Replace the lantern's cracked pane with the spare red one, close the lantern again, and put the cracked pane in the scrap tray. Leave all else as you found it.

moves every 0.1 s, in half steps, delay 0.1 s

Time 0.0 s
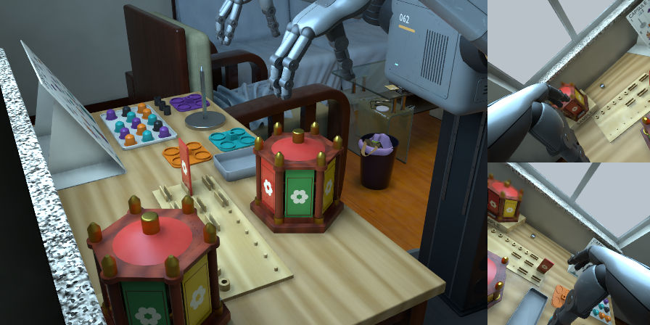C528 R499568529500600500406501466096t517487622i529606624m506607625r482607621e521553620 L520560433499600501594500535096t517513622i529394623m506393625r482393621e612564412

hold
B495500505
B482500516
B466499531
R513494501 L515492500 B456498543
R515492500 L518492501 B453498545
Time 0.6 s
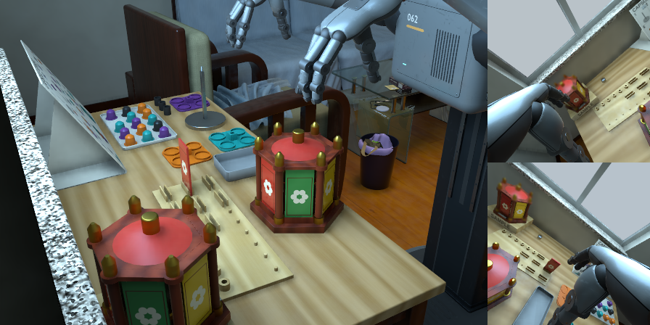C528 R508569525501600500408501460096t517487622i529606623m506607625r482607621e524553618 L534560431500600501591499540096t517513622i529394623m506393625r482393621e625564415

B459498537
L492504501 B472499523
hold
R487506499 L484506498
hold
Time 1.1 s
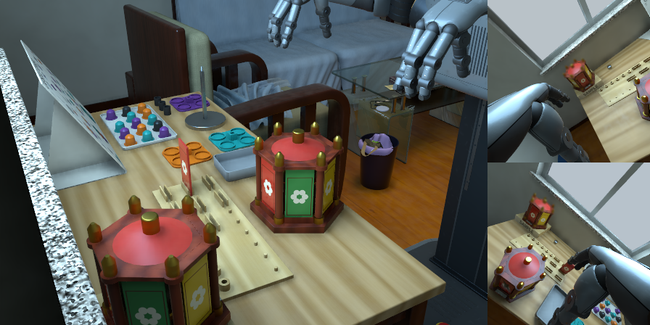C528 R527567520500600500413500451096t517487622i529606623m506607625r482607621e533553613 L564559429498600500587501550096t517513622i529394623m506393625r482393621e657564423

hold
hold
hold
hold
hold
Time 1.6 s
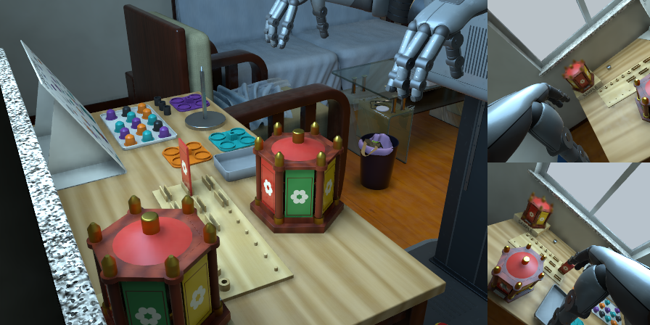C528 R526568520500600500413500451096t517487622i529606623m506607625r482607621e533553613 L561559429499600501587500549096t517513622i529394623m506393625r482393621e655564422

hold
hold
R503500501 L503500501
R500512500e500512500 L500512500e500512500
R498528501e500530500 L500528500e500528500
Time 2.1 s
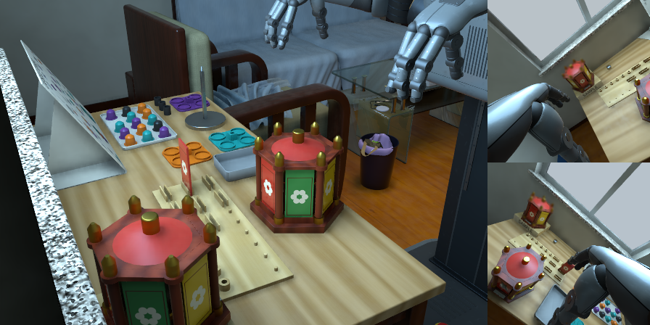C528 R525568520500600500413500451096t517487622i529606623m506607625r482607621e532553613 L561560429499600501587500549096t517513622i529394623m506393625r482393621e655564422

R500540500e500542500 L500540500e500540500
R500540500e500542500 L500540500e498542501
R500532500e500534500 L500532500e498534501
R500516500 L500516500e500516500
Le500504500
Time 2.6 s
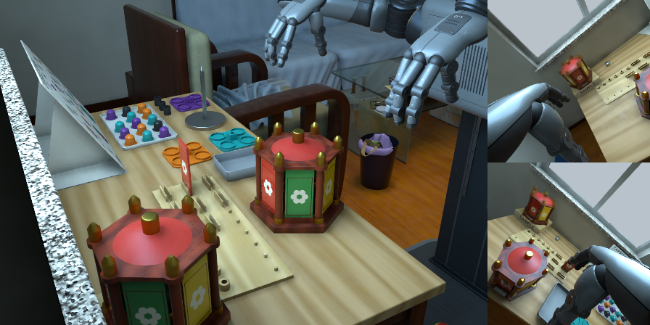C528 R525578520501600500413501451096t517487622i529606623m506607625r482607621e533563613 L561570429499600501587500549096t517513622i529394623m506393625r482393621e655574422

hold
hold
hold
R499508487497494497500t500501501i500499501m500498500r500498500 L492510510500504500500t500499500i500501500m500502500r500502500
R497516475492488493500t500507502i499493501m500493500r501493500 L482520523498508501500t500493502i499507501m500507500r501507500
R495526460486482489500t500511502i499489501m500488500r501488500 L466534542499516503500t500489502i499511501m500512500r501512500
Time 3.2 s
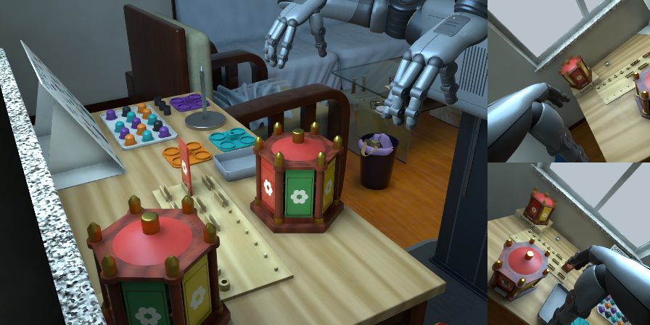C528 R525578519501600499413501450096t517488622i529606624m506607625r482606621e532564613 L560570429499600501588500548096t517513622i529394624m506393625r482393621e655575422

R493534450484476488500t500514501i499486501m500488500r501488500 L454546558500522504500t500486501i499514501m500512500r501512500
R491536445483474486500t500513500i499488500m500488500r501488500 L446554566500524504500t500487500i499513500m500512500r501512500
R493536444482474484500t500510500i499488500m500488500r501488500 L445556568499524503500t500490500i499512500m500512500r501512500
R493536446480474485500t500511500i499489500m500488500r501488500 L446556570499524503500t500489500i499511500m500512500r501512500
R495534450481474487500t500513500i499488500m500488500r501488500 L446556570498526505500t500486500i499512500m500512500r501512500
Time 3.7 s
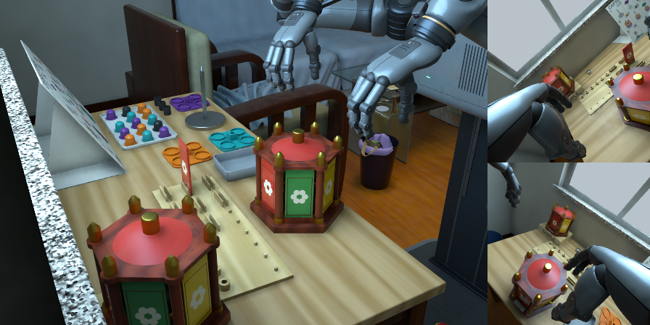C528 R524587505515598487426503432067t517505624i527587625m506589625r484589621e531574610 L548583445497600500595503530067t517495624i527413625m506411625r484411621e646582423

R496532456486480489500t500512500i499489500m500488500r501488500 L447556568498526505500i499511500m500512500r501512500
R496530462490486492500t500509500i500495500m500495500r500495500 L450554564500524504500t500491500i500505500m500505500r500505500
R498528470494492496500t500502500i500496500m500495500r500495500 L457548555500520504500t500498500i500504500m500505500r500505500
R499524478t500502500m500497500 L465542544500514504500t500498500m500503500
R501514487t500503499i500496499 L475534533501508502500t500497499i500504499m500502499
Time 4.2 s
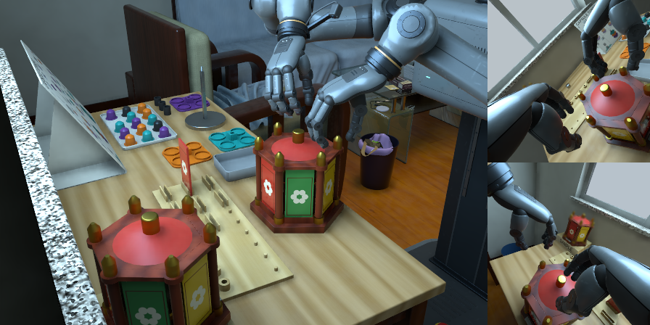C528 R523595493527594480439500421040t517519624i526574625m506576625r485575621e530584605 L534597463493600499599507508039t517481624i526426625m506424625r485425621e635590427

Rt501517497i499489498m500494499 L485526520t501483497i499510498m500505499
Rt500503500i500498500m500499500 L492514510t500497500i500502500m500501500
Rt500498501i500503501 Lt499502501i500497501
Rt499492501 Lt499508501
L502500499
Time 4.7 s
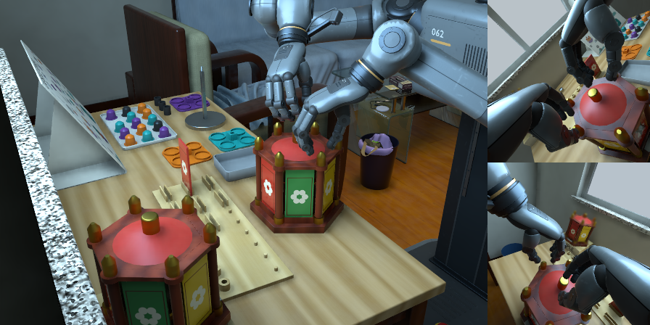C528 R523597492527594479439500421028t517525623i526569624m506571624r485573621e530585603 L530603468493600500600507505028t517474623i526431624m506428624r485427621e631593428

R500502500i500501500m500501500 L502502499t500497500i500504500m500502500r500503500
R498510501 L502512499t500495500i499506500m500505500r500505500
R498520501 L502524499r500505500
R498526501 L504530498t500495500i499506500m500505500r500505500
R500528500 L504526498t500496500i499506500m500505500r500505500
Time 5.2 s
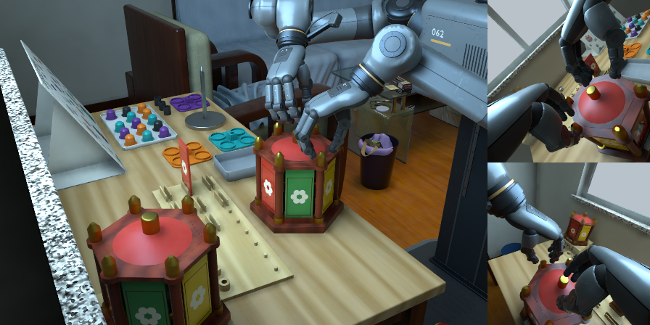C528 R523599492527594479439500421035t517521623i526573625m506573625r485573621e530586604 L530605468493600500600507505027t517475624i525432625m506431624r485430621e633595428

R500524500 L502516499501500502500i499506500m500505500r500505500
R500520500 L500506500t500496500i499506500m500505500r500505500
Lt500496500m500505500r500505500
R500520500 Lt500496500i500501499m500505500r500505500
Lt500496500m500499500r500505500
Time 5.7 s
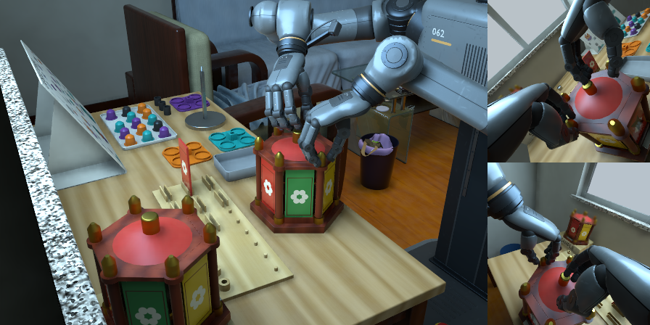C528 R523602492526594477439498421035t517521623i526572624m506573625r485573621e531587605 L530610468491600500600509505013t517469624i525439626m506438625r486438621e634597428

Lt500499500i500504499m500501500r501507500
Lt501486496i499512497m500505498
Lt503473489i498520493m500510496
Ri500501501 Lt504468485i498523491m500511495
Lt504470486i498520491
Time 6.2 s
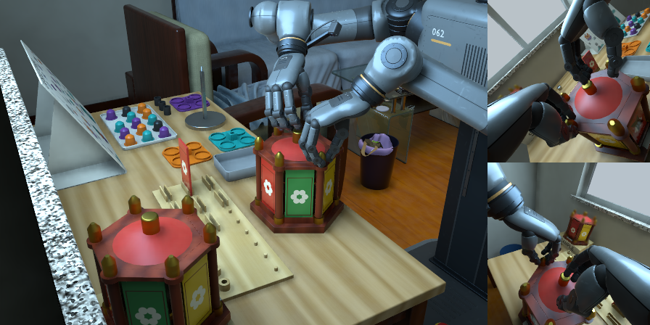C528 R523603492526594477439498421035t517521623i526572624m506573625r485573621e531588605 L530610468492600500600508505008t516465623i525441625m506440625r487446621e634597428

Ri500502501 Lt504477490i499517493m500508496
hold
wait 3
L499484498
L498468496
L498460486
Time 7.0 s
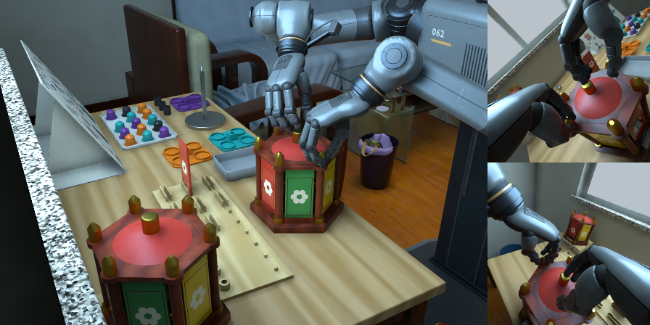C528 R523602492526594477439498421035t517521623i526572625m506573625r485573621e531588605 L530610468492600500600508505007t516465623i525442625m506440624r487447621e634596428

R500518500i500503501 L498464470
R500510500 L497478440
R500502500 L496498414
R498488501i500502500 L499528409
R494476505503502501500 L499554419t505474488i499517492m500510495e539508494
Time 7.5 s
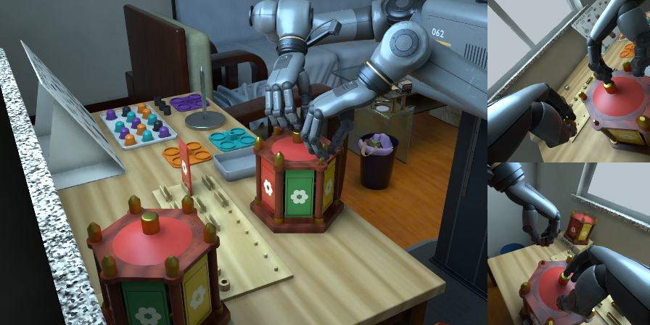C528 R523602492527594478439499421035t517521623i526573625m506573625r485573621e531587605 L530602456492600500600508505006t516464623i524442625m506440624r487447621e637592427

R490478511505502511500i500499499 L500578447t505471486i498519491m500512495
R488488518512500521500 L504594474t506468484i498521490m500513494
R483498525516500530500i500498500 L504604485
R477504528515502533500 L503604488
R479508527514502531500 L502604490
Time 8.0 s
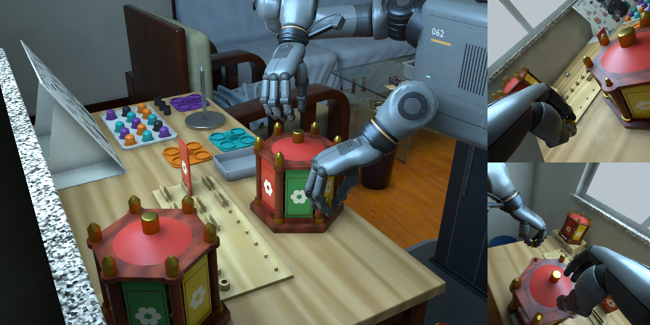C528 R519599496513598485439496421036t517521623i526573625m506573625r485573621e530581606 L530623442492600500600508505006t516463622i524443624m506440625r487447621e645599427

R482512523511502524500 L501594493
R481520522508500512500 L501572497
R483522521504500505500 L500550500
R489514514 L500530500
L501520502
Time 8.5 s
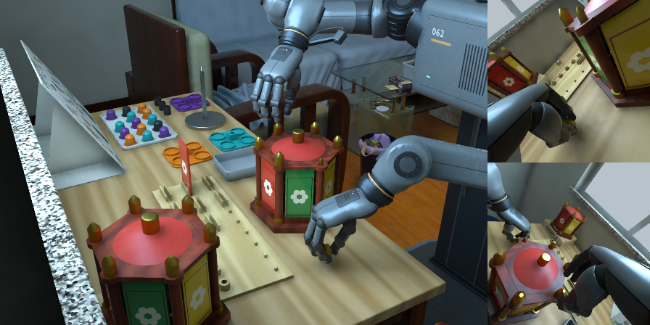C528 R513603503495600494439492421035t517521623i526572625m506573625r485573621e531579611 L531645440492600500600508505006t516463622i524443624m506440625r487447621e649608430

R500500500
L500504500
hold
hold
L500502500
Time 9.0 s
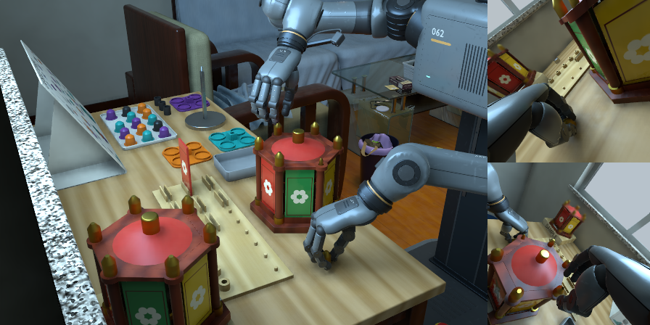C528 R513604503495600494439492421035t517521623i526572625m506573625r485573621e531579612 L531648441492600500600508505006t516463622i524443624m506440625r487447621e649609431

L500504500
hold
hold
R499514498t500505500i499494500m500495500r500495500 L500502500500500500500t504483494i499511496m500507497
R499528498 Lt501500500i500501500m500501500
R500534500499500498500i499494500m500495500r500495500 Lt500501500i500499500m500499500r500499500
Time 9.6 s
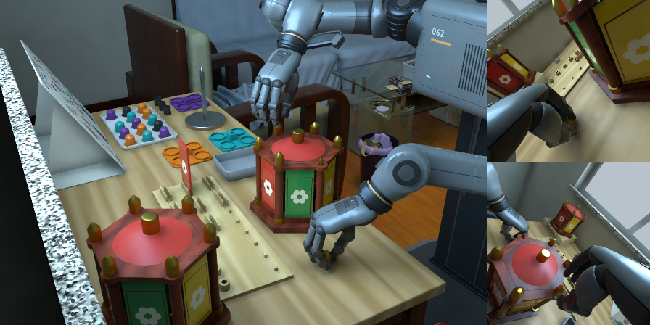C528 R513605503495600494439492421031t517523623i526570625m506571625r485571621e531579612 L531648441491600500600509505006t516464622i524442625m506439625r487447621e649609431

R500530500t500504500i499494500m500495500r500494500e503520507 Lt500501500i500499500m500498500r500498500
R500518500t500503500i499494500m500495500r500495500 L502502499t500501500i500498500m500498500r500497500
Rt500504500i499494500m500495500r500494500 L502498499t500502500i500498500m500497500r500496500
Rt500504500i499494500m500495500r501494500 L500484500t500509500i501490500m500491500r499490500
Rt500504500m500495500r501494500 L500464500t501513500i501485499m500486499r499485500
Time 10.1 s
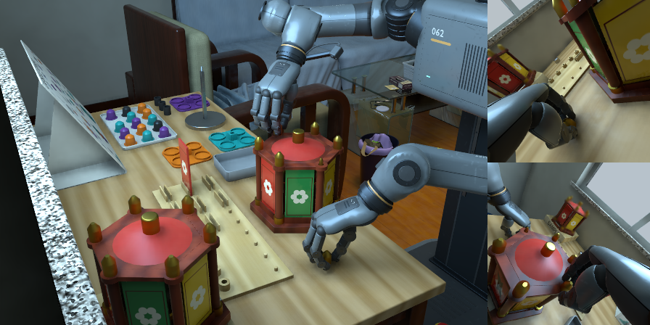C528 R513611503496600494439492421017t517528623i525561625m506563625r486562621e532582612 L531648441492600500600508505013t516467623i525439625m506436625r487443621e649609431

Rt500504500i500499499m500495500r501494500 L499436503503500501500i501489500m500492500r499486500
Rt500504500m500495500r501494500 L500410504504500500500t501506501i500495500m500498500r499491500
Rt500504500m500500499r501494500 L499396507508500499500
Rt500506499i500494499m500497499r500497500 L497394508512502497500i500501500
Rt502518494i499486496m500493497 L497394508514502496500r500499500e476452486
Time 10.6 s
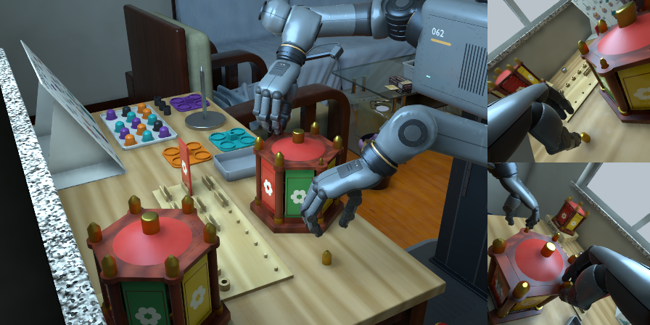C528 R513611503496600494439492421011t517533624i525561625m506560625r487553621e532582612 L530627442492600505600508505036t517479624i526427625m506427625r485428621e647602428

Rt503525489i499482493m500490495 L498396510514500496500
L497398523516500497500
Rt503525489i499483493m500490495r500498500 L496410539516500497500
Rm500490496 L492434565516502497500
L491464587516502497500
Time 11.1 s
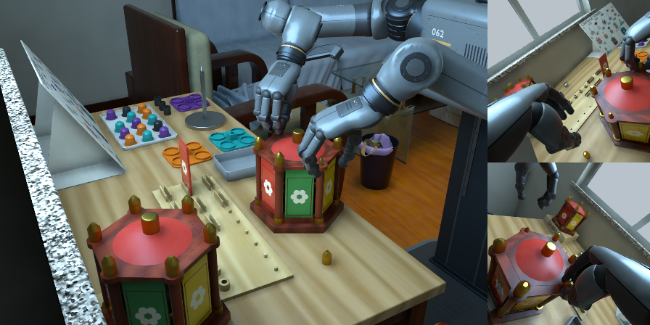C528 R513611503496600494439492421007t516535623i525558625m506558624r487552621e532583612 L530600449495598519600504505035t517479624i526427625m506428625r485427621e639592426

Rt504524490 L492486600516500497500
L491498603514500498500
L491506598514500496500
L493510587512500497500
Rt504526489i499482493m500489496 L496518559
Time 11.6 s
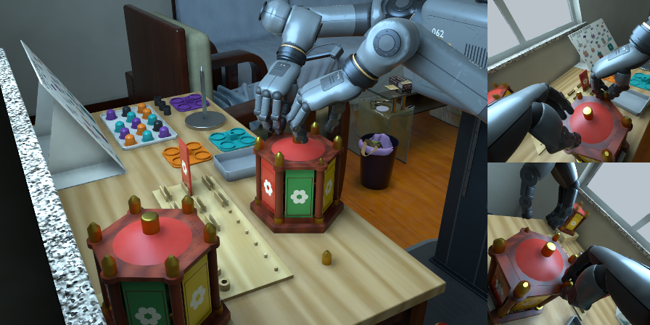C528 R513611503496600494439492421007t517535623i525558625m506558625r487551621e532583612 L527598476498595532600500505035t517479624i526427625m506428625r485427621e629593429

Rt505530487i498480492m500488495 L498526529503502501500
Rt505533484i498478490m500487494 L500528509
Rt506534482i498477489 L501522502
L501520502
Rt506534483
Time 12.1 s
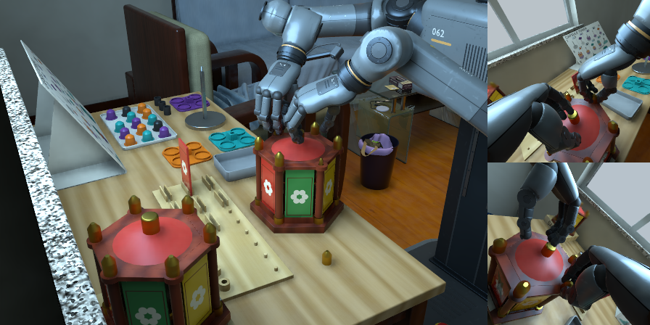C528 R513611503495600494439492421006t516536623i524558625m506558625r487551621e532583612 L527602482497594534600502504035t517479624i526428624m506428625r485427621e628597431

R500498500500498500500
L502518499i500499501
hold
R500496500 Li500498501
R500482500
R498466501
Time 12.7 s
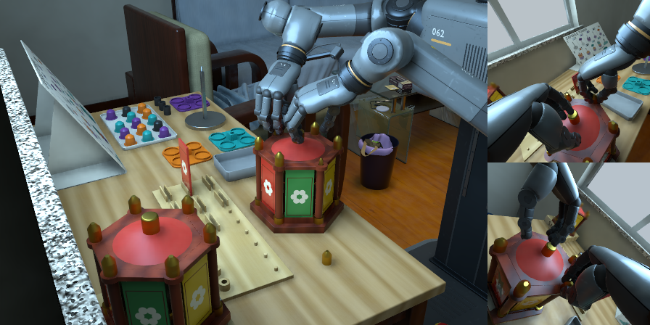C528 R513611503495600494439492421006t516536623i524558625m506558625r487551621e532583612 L527602482496594535600503504035t517479624i526428624m506428625r485427621e628597431

R492464510500504500500
R482478519500508500500 L500518500
R464510538499514498500 L498510501
R448538556499520498500 L498500501
R441552568500526500500m500486493 L497486497
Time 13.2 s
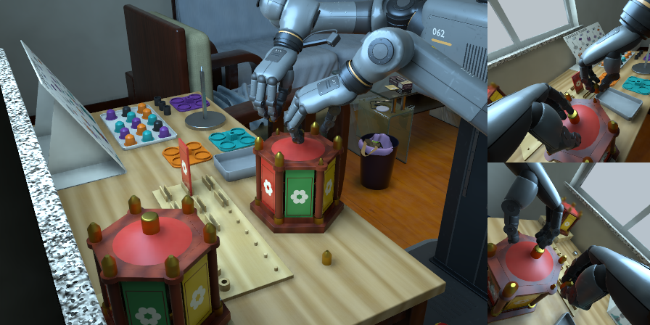C528 R509605508495600493435492425006t516536623i524558625m506558625r487551621e533580616 L527602482496594535600502504035t517479624i526427625m506428625r485427621e628597431

R438556572500528500500 L493474494497500497500i500498500
R431558562500528500500 L483476486487498501500i500500499
R421560549502530499500 L472490477477498504500i500501500
R412560524502528499500 L459500468469500505500i500501500
R408560504501528502500 L452504462464500507500
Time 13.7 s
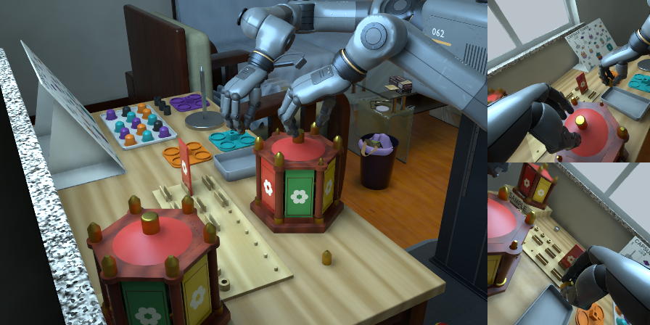C528 R490621525494600495417492444006t516536623i524558625m506558625r487551621e538581626 L523598479497597526600502505035t517479624i526427625m506428625r485427621e623592432

R405558492501528502500 L456508465466498507500
R408556486501526502500 L464512472474498505500
R424558486500522500500 L472520477486498502500
R442558489501518502500 L478524479495500502500
R469554494499510503500 L488516488
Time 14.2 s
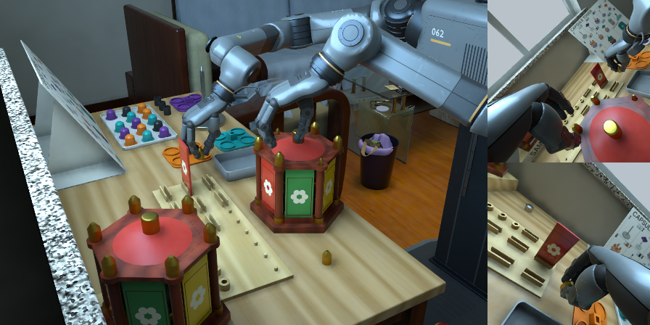C528 R466637524494600497406493466006t516536623i524558625m506558625r487551621e533589613 L512601470493600500600507505035t517479624i526427625m506428625r485427621e617588434

R489546496
R499536498
R502524499 L501498502
R502510499
R502506499
